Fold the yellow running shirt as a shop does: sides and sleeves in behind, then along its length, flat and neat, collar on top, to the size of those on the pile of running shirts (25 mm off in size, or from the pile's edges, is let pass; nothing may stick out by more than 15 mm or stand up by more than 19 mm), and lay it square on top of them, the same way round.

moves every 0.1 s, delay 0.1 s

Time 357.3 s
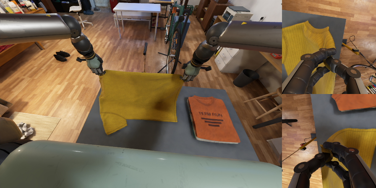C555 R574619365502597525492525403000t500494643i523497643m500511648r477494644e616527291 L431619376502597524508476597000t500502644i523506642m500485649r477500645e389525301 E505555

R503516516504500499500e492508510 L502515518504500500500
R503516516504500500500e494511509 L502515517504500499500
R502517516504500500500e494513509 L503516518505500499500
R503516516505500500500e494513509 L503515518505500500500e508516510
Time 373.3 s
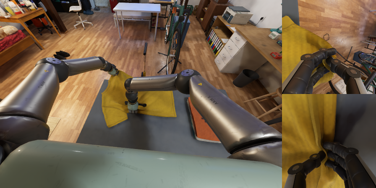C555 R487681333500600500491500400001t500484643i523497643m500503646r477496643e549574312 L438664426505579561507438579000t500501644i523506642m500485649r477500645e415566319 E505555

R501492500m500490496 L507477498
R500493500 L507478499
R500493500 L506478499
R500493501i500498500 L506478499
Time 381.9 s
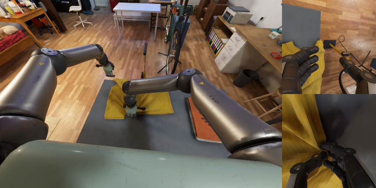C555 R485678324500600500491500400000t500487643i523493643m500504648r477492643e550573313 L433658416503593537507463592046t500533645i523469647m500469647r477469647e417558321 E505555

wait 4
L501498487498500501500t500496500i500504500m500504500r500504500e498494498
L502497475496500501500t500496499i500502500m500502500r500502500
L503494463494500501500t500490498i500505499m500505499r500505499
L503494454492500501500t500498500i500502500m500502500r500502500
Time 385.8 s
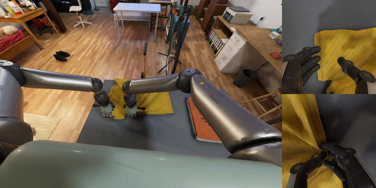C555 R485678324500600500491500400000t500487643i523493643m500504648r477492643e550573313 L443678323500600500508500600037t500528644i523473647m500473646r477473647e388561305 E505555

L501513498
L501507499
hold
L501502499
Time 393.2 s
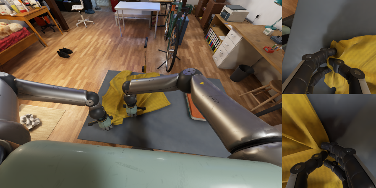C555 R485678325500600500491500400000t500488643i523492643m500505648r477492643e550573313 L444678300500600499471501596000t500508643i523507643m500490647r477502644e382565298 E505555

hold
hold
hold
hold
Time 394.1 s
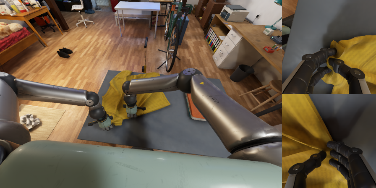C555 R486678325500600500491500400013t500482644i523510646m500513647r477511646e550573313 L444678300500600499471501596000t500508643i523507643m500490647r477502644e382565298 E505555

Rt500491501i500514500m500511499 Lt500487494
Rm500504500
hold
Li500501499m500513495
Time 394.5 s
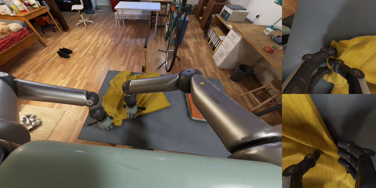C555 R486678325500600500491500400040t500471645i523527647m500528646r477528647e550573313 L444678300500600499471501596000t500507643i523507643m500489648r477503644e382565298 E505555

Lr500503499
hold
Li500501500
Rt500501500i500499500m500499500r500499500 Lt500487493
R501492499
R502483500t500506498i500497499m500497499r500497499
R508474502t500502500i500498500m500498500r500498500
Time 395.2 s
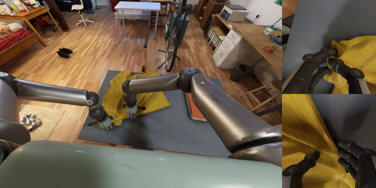C555 R486676325500600500491500400039t500471645i523528647m500528647r477528647e550573313 L444678300500600499471501596000t500507643i523508643m500489648r477503644e382565298 E505555

R516469505t500504499i500498500m500497500r500498500
R526474508499497500500t500499500i500501500m500500501r500501500
R535484512499492500500t500501500i500499500m500499500r500499500
R541492514500491500500t500499501
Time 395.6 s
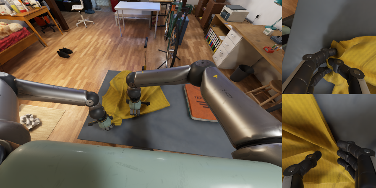C555 R496665329500600500497500400034t500474644i523526646m500526647r477526646e562564316 L444678300500600499471501596000t500507643i523508643m500489648r477503644e382565298 E505555

R542495514500492500500
R542496514500492500500
R541496514500492500500
R540496514500493500500
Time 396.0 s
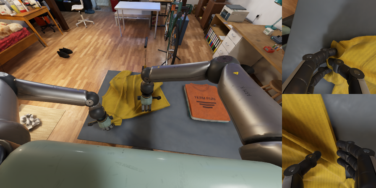C555 R512663335500600500508500400034t500473645i523525646m500525647r477525646e574561315 L443678300500600499471501596000t500507643i523508643m500489648r477503644e381565298 E505555

R541497513500493500500
R542499514500492500500e525490494
R541500516500491500500
R540504517500492500500
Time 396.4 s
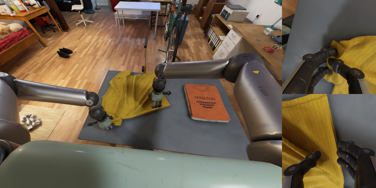C555 R530663342500600500520500402034t500473645i523525646m500525647r477525646e587557313 L443678300500600499471501596000t500507643i523508643m500489648r477503644e381565298 E505555

R538509517500494500500
R537514519500494500500
R534517520501494500500
R528516517501495500500
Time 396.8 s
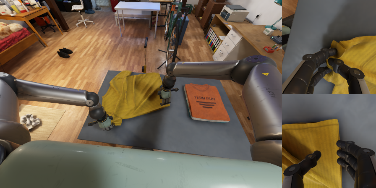C555 R546668350500600499530499405034t500473645i523525646m500525647r477525646e594557310 L443678300500600499471501596000t500507643i523508643m500489648r477503644e381565298 E505555

R521512512500496500500
R512506506
R505501501
R501500499501500500500
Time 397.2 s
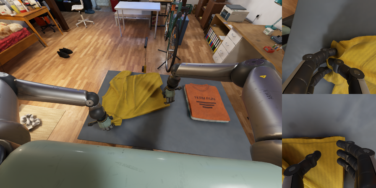C555 R553672355500600499534499406034t500473645i523525646m500525647r477525646e595560309 L443678300500600499471501596000t500507643i523508643m500489648r477503644e381565298 E505555

hold
R500499499
hold
R499503497
R498510494
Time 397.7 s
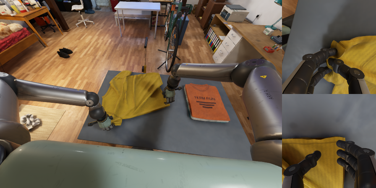C555 R553673355500600500534500406034t500473645i523525646m500525647r477525646e596560309 L443678300500600499471501596000t500507643i523508643m500489648r477503644e381565298 E505555

R497514493
R497514493
R498514494
R500514496
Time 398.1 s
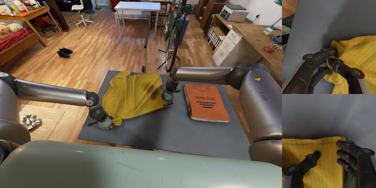C555 R552680352500600500534500406034t500473645i523525646m500525647r477525646e595564309 L443678300500600499471501596000t500507643i523508643m500489648r477503644e381565298 E505555

R500510498
hold
hold
Ri500500501
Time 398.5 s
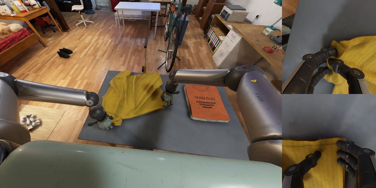C555 R552681353500600500534500406034t500473645i523525646m500525646r477525646e594566309 L443678300500600499471501596000t500507643i523508643m500489648r477503644e381565298 E505555

Rt500501500
Rt500504500i500497501m500496501r500497501
Rt500505500i500496500m500496500r500496500
Rt500505500i500495500m500495500
Rt500505500i500495500m500495500r500495500
Rt500505500i500495500m500495500r500495500
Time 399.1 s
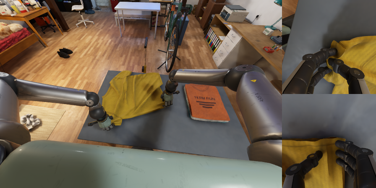C555 R552681353500600500534500406027t500477645i523522646m500522646r477522646e594566310 L443678301500600499471501596000t500507643i523508643m500489648r477503644e381565298 E505555

Rt500505500m500495500
Rt500505500i500496500m500495500r500496500
Rt500505500i500496500m500496500r500496500
Rt500505500m500496500r500496500
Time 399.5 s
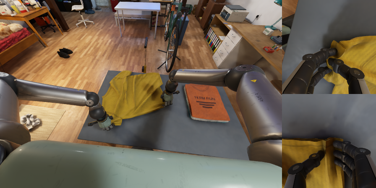C555 R552681353500600500534500406017t500482645i523517646m500516646r477518646e594566309 L443678300500600499471501596000t500507643i523508643m500489648r477503644e381565298 E505555

Rt500505500i500496500m500496500r500496500
Rt500505500m500496500r500496500
Rt500505500i500497501m500496501r500496501
Rt500505500i500497501m500496501r500496501
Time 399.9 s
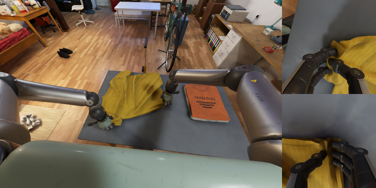C555 R552681353500600500534500406008t500487645i523513646m500512646r477513646e594566309 L443678300500600499471501596000t500507643i523508643m500489648r477503644e381565298 E505555

Rt500505500i500496500m500496500r500496500
Rt500505500i500496500m500494500r500495500
R501504499t500505500i500495500m500494500r500495500
Rt500501500m500499500r500495500
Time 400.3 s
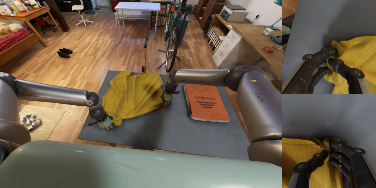C555 R552681353500600500534500406002t500490646i523509646m500510647r477509647e594565309 L443678301500600500471501596000t500507643i523508643m500489648r477503644e381565298 E505555

Ri500496500r500494500
Ri500495500r500494500
Ri500495500r500494499
Rt500501499i500495500
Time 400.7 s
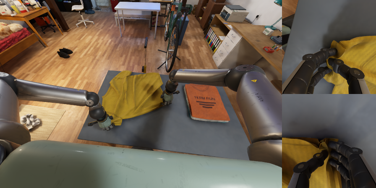C555 R552681353500600500534500406003t500489646i523506647m500510647r477504647e594565309 L443678301500600499471501596000t500507643i523508643m500489648r477503644e381565298 E505555

Rt500503499i500499500r500498500
Rt500509496i500497498m500495498r500496498
Rt500515493i500494497m500492497r500493497
Rt500519491i500492496m500490496r500491495
hold
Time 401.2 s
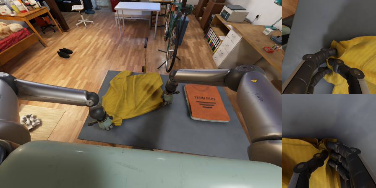C555 R552681353500600500534500406001t500491645i523502646m500510647r477502646e594566309 L443678300500600499471501596000t500507643i523508643m500489648r477503644e381565298 E505555

hold
Ri500497498
hold
Ri500498499
hold
R503502495500501500500 L501499499500499500500
R506499491500503500500 L503499499500498500500
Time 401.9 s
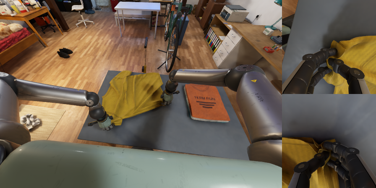C555 R552681353500600500534500406001t500492645i523498644m500511647r477499645e594566309 L443678300500600499470501596000t500507643i523508643m500489648r477503644e381565298 E505555

R510495486500505500500r500495498 L504499499501497500500
R512492481500507500500 L505499498501496501500
R513492478500509500500 L506499498500496501500
R513495476500511500500 L506500499500497500500
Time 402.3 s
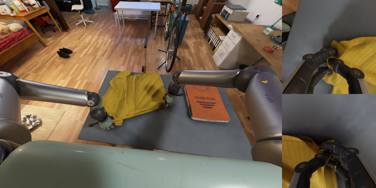C555 R556679346500600500526500403000t500494644i523497643m500512647r477498644e600564306 L445678300500600500466500594000t500507643i523508643m500489648r477503644e382566299 E505555

R513498476500511500500 L505500499500497500500
R513499476499510500500e519498488 L504500498500497500500
R513499475499510500500e517497489 L504500498500497500500
R511499475500510500500m500487495 L505499499
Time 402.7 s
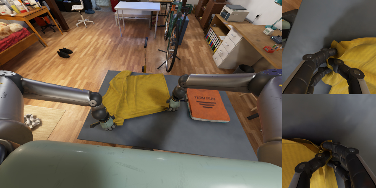C555 R561678336500600500510500401000t500494644i523497643m500512647r477498644e610563301 L447678300500600500461500592000t500507643i523508643m500489648r477503644e384566301 E505555

R511500474500509500500r500495498 L505499499500498500500
R511500474500509500500 L504500498500497500500
R509500478500508500500 L504499499
R506500483499506500500 L503499499501499500500
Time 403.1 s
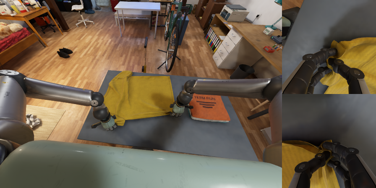C555 R566678325500600501496500400000t500494644i523497643m500512647r477498645e617563295 L449678300500600500458500591000t500507643i523508643m500489648r477503644e385567302 E505555

R503499489499503500500
R501499495500501500500 L500500499
hold
hold
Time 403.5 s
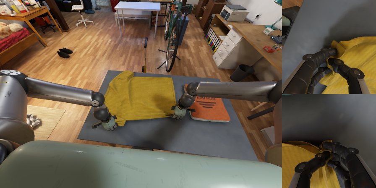C555 R567678322500600500492500400000t500494644i523497643m500512647r477498645e621563292 L449678300500600500458500591000t500507643i523508643m500489648r477503644e386567303 E505555

hold
hold
L500500498
R500500499 L499500498
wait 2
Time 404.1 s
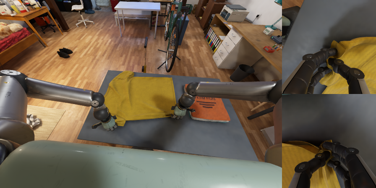C555 R567678322500600500492500400000t500494644i523497643m500512647r477498645e620564292 L449678300500600500458500591000t500507643i523508643m500489648r477503644e386567302 E505555

hold
B495500500
B483500500
B469500500
R500497495 B461500500
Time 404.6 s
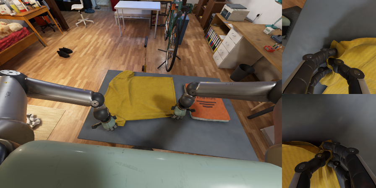C555 R567678321500600499492499400000t500494644i523497643m500512647r477498645e620563290 L449678298500600500458500591000t500507643i523508643m500489648r477503644e386567300 E505555

B463500500
B475500500
hold
hold
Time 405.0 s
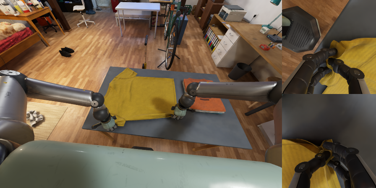C555 R567677323500600501492501400000t500494644i523497643m500512647r477498645e621564296 L449678301500600501458499591000t500507643i523508643m500489648r477503644e386568306 E505555

hold
hold
hold
hold
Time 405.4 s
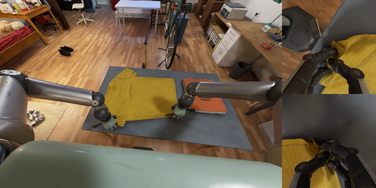C555 R567678321500600500492500400000t500494644i523497643m500512647r477498645e620563291 L449678299500600500458500591000t500507643i523508643m500489648r477503644e386567301 E505555

hold
hold
hold
hold
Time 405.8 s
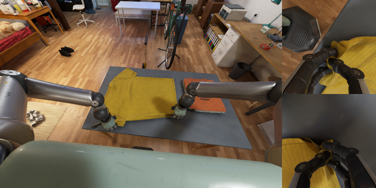C555 R567678322500600500492500400000t500494644i523497643m500512647r477498645e620564293 L449678300500600501458499591000t500507643i523508643m500489648r477503644e386567303 E505555

hold
hold
hold
hold
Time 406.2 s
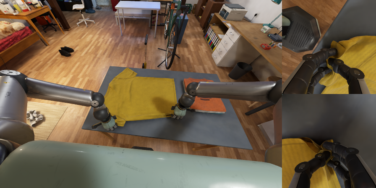C555 R567678322500600500492500400000t500494644i523497643m500512647r477498645e620564292 L449678300500600501458500591000t500507643i523508643m500489648r477503644e386567303 E505555

R500498500499500500500 L500493500499500500500
R500495500498500500500 L500485501498501499500
R500493501497500500500 L499478504497501499500
R500491502497500500500 L499473505496502499500
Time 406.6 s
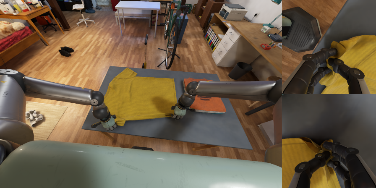C555 R567677322500600498492498400000t500494644i523497643m500512647r477498645e620563292 L449675300501600499458501591000t500507643i523508643m500489648r477503644e385566302 E505555

R500491502496500500500 L500471508496503498500
R500491503496501501500 L500472511496504498500
R501492505496500501500 L500473514496506499500
R501493506496500500500 L501475517496507499500
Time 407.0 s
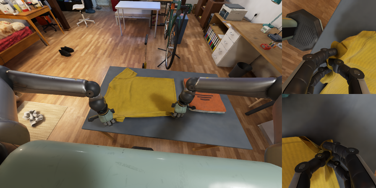C555 R567674323499600493492493401000t500494644i523497643m500512648r477498645e619561294 L449663304503600493462508592000t500507643i523508643m500489648r477503644e382558300 E505555

R501493506496500500500 L502476519496507499500e505482506
R501493506496500500500 L501478521496508500500
R501494507496500500500 L502480523496509500500
R501494508496500500500 L502482524496509499500
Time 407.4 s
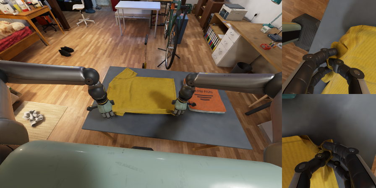C555 R567671326499599487492487401000t500494644i523497643m500512648r477498645e616560296 L449653312504599487473514595000t500507643i523508643m500489648r477503644e384551302 E505555

R500494508496500500500 L502484525496510499500e516482512
R500495508497500500500 L502486526497511500500e521478515
R501496509497500501500 L502488528497511500500
R502497509496500501500 L503491528496511500500
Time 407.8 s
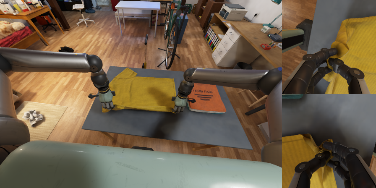C555 R568669330499598481492481402000t500494644i523497643m500512648r477497645e613559299 L450646324502598481489520597000t500507643i523508643m500489648r477503644e390544307 E505555

R501497509496500500500 L503493528496511500500e530487517
R501498509497500500500 L502495529497511500500e532483516
R500498509497500500500 L502497530497511501500e532491516
R501499509496500500500 L503499529497511501500e535500517
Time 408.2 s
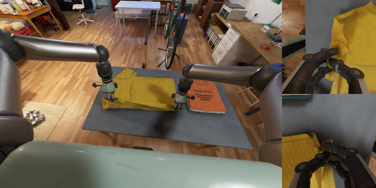C555 R568668334498597475492475403000t500494644i523497643m500512648r477497645e608559302 L451643337499597474505526597000t500507643i523508643m500489648r477504644e402538313 E505555

R501499509496500500500 L503502529497511501500e537502516
R501500509497500500500 L503504529497510501500
R501501509497500500500 L503507528497510501500
R501501508496500500500 L502509527497510501500
